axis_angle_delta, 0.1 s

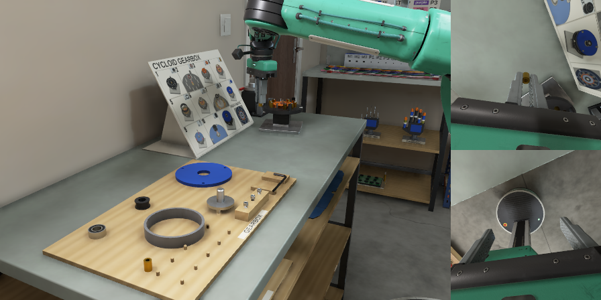R 347 -139 377, 0 1 -100, 0 -100 -1, 110. L 655 98 139, -1 0 -100, 89 -46 -1, 12. Base. Camera -23 1126 403, 59 -74 -33, -78 -62 0

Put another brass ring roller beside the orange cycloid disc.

right position: 0.0 0.0 0.0
left position: 1.2 -5.1 0.5; rotation: 0.06 -0.05 -1.00 3.7; gripper: 0.0
base: 0.0 0.0 0.0
